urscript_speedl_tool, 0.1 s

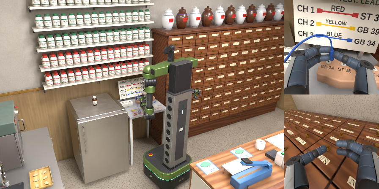R 738 1330 2890, 41 75 51, -67 64 -39, 20, tips 0 -19 130, 12 18 131, -12 18 131. L -44 1288 2782, -53 4 85, 85 -2 53, 4, tips 0 11 127, 12 -10 130, -12 -10 130. Base. Camera 1385, 0 41 91, 100 0 0

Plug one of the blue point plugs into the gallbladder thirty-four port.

speedl(in_tool([0.000, 0.000, 0.000, 0.00, 0.00, 0.00]), a=5) # right
rq_move(214) # right
set_thumb([0.000, 0.000, 0.000]) # right
set_index([0.000, 0.000, 0.000]) # right
set_middle([0.000, 0.000, 0.000]) # right
speedl(in_tool([-0.021, -0.001, 0.059, -0.10, 0.04, 0.18]), a=5) # left
rq_move(255) # left
set_thumb([0.000, 0.000, 0.000]) # left
set_index([0.000, 0.000, 0.000]) # left
set_middle([0.000, 0.000, 0.000]) # left
set_base([0.000, 0.000, 0.00])
